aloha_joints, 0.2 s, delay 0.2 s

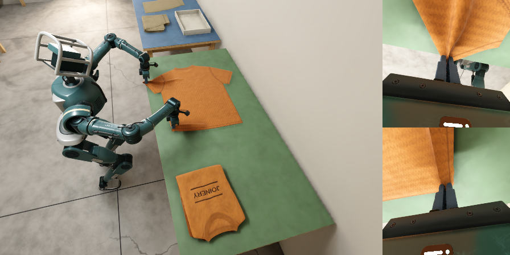R joints 99 36 -102 75 -79 88 -142, 548 -225 838, -5 0 -100, 0 -100 0, 4. L joints 105 52 -105 106 101 -87 50, 438 243 840, -6 1 -100, -2 -100 -1, 4. Torso joints 250. Base. Camera 405 -1059 1943, 18 58 -80, 97 -26 3
[1.840, 0.915, -1.841, 1.842, 1.757, -1.520, 0.870, 0.03, 1.734, 0.622, -1.775, 1.307, -1.385, 1.543, -2.475, 0.03, 0.250, 0.000, 0.000, 0.000]

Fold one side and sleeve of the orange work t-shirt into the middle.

[1.883, 1.009, -1.856, 2.018, 1.841, -1.578, 0.950, 0.02, 1.772, 0.732, -1.798, 1.537, -1.313, 1.594, -2.361, 0.02, 0.250, 0.000, 0.000, 0.000]
